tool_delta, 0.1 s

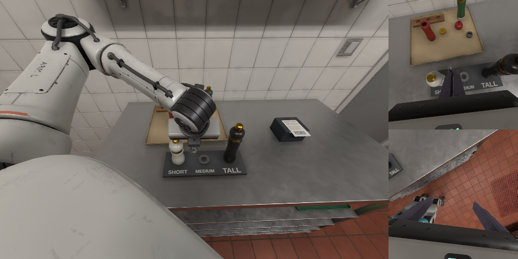R 475 179 -24, 0 100 0, 81 0 -59, 128. L -2 356 324, 0 86 51, 100 0 2, 5. Base. Head 36 43. Camera 504, 0 68 73, 100 0 0

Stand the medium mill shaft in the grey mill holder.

R500500500 L476503496500499500495 B500500500
